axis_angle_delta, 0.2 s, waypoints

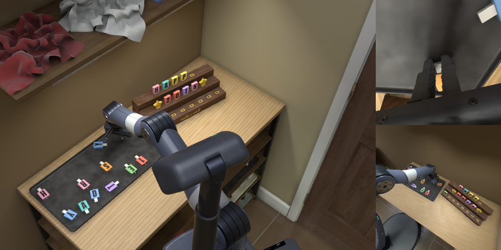R 724 114 22, 19 -15 -97, 62 79 0, 11. Base. Camera -463 421 1461, 59 -31 -74, -42 -91 4

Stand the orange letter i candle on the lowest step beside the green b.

position: -1.2 0.3 0.0; rotation: -0.01 0.01 -1.00 11.5; gripper: 0.9
